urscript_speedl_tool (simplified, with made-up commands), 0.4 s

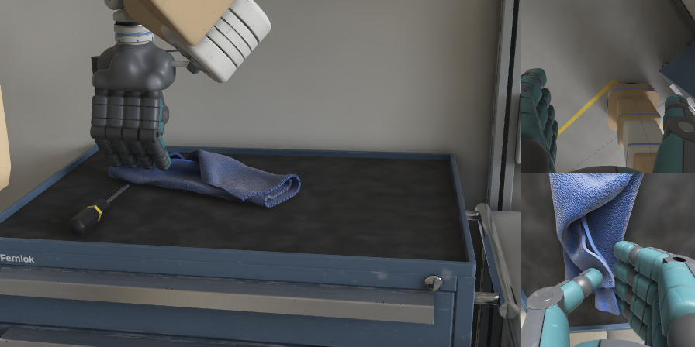R -202 348 1171, 0 100 1, -30 1 -95, 15, tips 0 -22 180, 43 19 183, 14 19 183, -14 19 183, -43 19 183. L -933 310 863, 0 100 0, 82 0 57, 156, tips 0 97 180, 43 -93 183, 14 -93 183, -14 -93 183, -43 -93 183. Camera 407, -1 32 95, 100 3 0

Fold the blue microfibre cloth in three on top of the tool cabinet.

right: speedl(in_tool([-0.007, -0.042, -0.008, 0.00, 0.00, 0.00]), a=5)
right: rq_move(231)
right: set_thumb([0.000, 0.000, 0.000])
right: set_index([0.000, 0.000, 0.000])
right: set_middle([0.000, 0.000, 0.000])
right: set_ring([0.000, 0.000, 0.000])
right: set_little([0.000, 0.000, 0.000])
left: speedl(in_tool([0.000, 0.000, 0.000, 0.00, 0.00, 0.00]), a=5)
left: rq_move(0)
left: set_thumb([0.000, 0.000, 0.000])
left: set_index([0.000, 0.000, 0.000])
left: set_middle([0.000, 0.000, 0.000])
left: set_ring([0.000, 0.000, 0.000])
left: set_little([0.000, 0.000, 0.000])
